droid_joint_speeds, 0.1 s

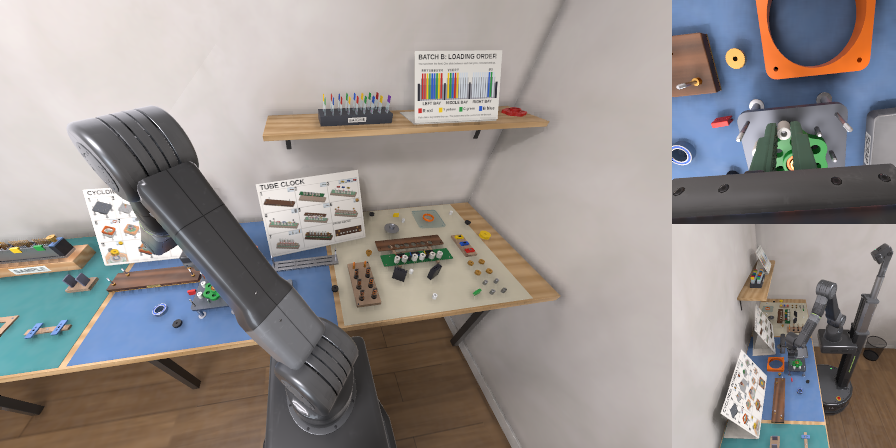R joints -49 44 89 0 46 50, 432 332 87, 0 1 -100, -2 -100 -1, 14. Torso joints 495. Base. Head -9 41. Camera -85 -10 723, 74 -11 -66, -15 -99 0

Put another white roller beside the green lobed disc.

[-0.01, 0.03, 0.02, 0.00, -0.04, 0.01, 1.00, 0.000, 0.000, 0.000, 0.00, 0.00, 0.00]
